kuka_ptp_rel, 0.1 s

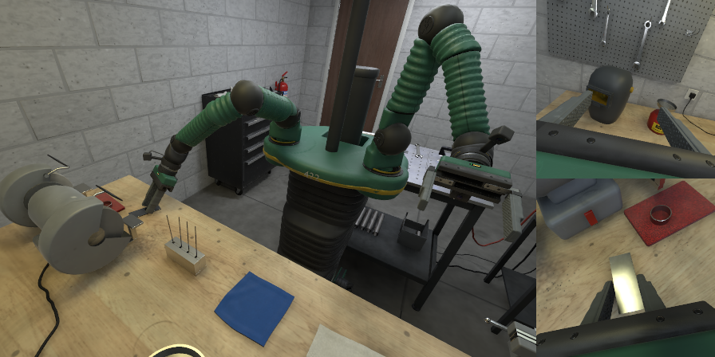R joints -10 65 -56 110 120 46 82, 545 -470 17, 54 -20 -82, -34 -94 0, 39. L joints 48 -1 -1 147 119 62 30, 472 365 336, 99 -4 -15, -4 -100 1, 110. Torso joints 702. Base. Camera 918 250 579, -74 -44 -51, -54 84 5

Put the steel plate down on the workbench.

R: PTP_REL {A1 -0.23, A2 -0.96, A3 -0.37, A4 0.34, A5 -1.02, A6 -0.16, A7 0.45}
R: GRIP(0.5)
L: PTP_REL {A1 0.04, A2 -0.04, A3 -0.04, A4 0.05, A5 -0.07, A6 0.07, A7 0.01}
